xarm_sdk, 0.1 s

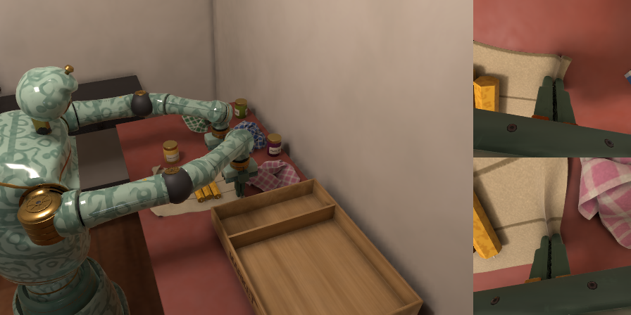R 665 -93 13, 0 -1 -100, 100 1 0, 2. L 667 102 13, 0 -1 -100, 100 -1 0, 2. Base. Camera 308 -1020 906, 28 75 -60, 93 -36 -1
right.set_servo_cartesian([665.2, -92.8, 13.3, 179.8, 0.7, 90.3])
right.set_gripper_position(16)
left.set_servo_cartesian([667.1, 101.7, 13.3, 179.8, 0.3, 89.7])
left.set_gripper_position(17)
base.move(0.0, 0.0, 0.0)

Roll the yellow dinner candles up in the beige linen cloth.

right.set_servo_cartesian([665.6, -93.1, 10.5, 180.0, 0.9, 90.3])
right.set_gripper_position(19)
left.set_servo_cartesian([667.7, 101.7, 11.5, 179.8, 0.3, 89.6])
left.set_gripper_position(0)
base.move(0.2, 0.0, 0.0)
